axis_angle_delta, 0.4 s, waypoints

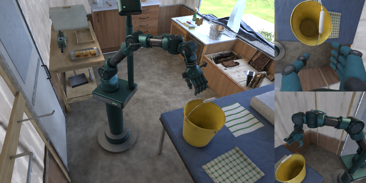R 148 727 1164, 10 37 -92, 55 75 36, 61, tips 0 -41 145, 35 38 147, 12 38 147, -12 38 147, -35 38 147. Camera 1021 771 1862, -67 -33 -67, -44 90 0

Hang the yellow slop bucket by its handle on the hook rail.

position: -4.7 5.9 -5.4; rotation: 0.34 0.12 -0.93 7.1; gripper: 6.1; thumb: 0.0 0.1 0.0; index: 0.0 -0.1 0.0; middle: 0.0 -0.1 0.0; ring: 0.0 -0.1 0.0; little: 0.0 -0.1 0.0
